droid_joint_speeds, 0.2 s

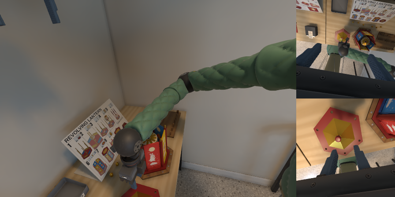R joints 59 41 -84 124 62 -91 79, 561 -87 182, 0 -1 -100, 5 -100 1, 38. L joints 120 20 -94 89 -62 97 -110, 738 -64 746, 0 0 -100, 0 -100 0, 110. Torso joints 872. Base. Camera 350 162 710, 39 -79 -48, -92 -39 -9

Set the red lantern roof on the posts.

[-0.15, -0.20, -0.22, -0.27, -0.30, 0.22, -0.15, 0.65, 0.00, 0.00, 0.00, 0.00, 0.00, 0.00, 0.00, 0.00, 0.002, 0.000, 0.000, 0.00]
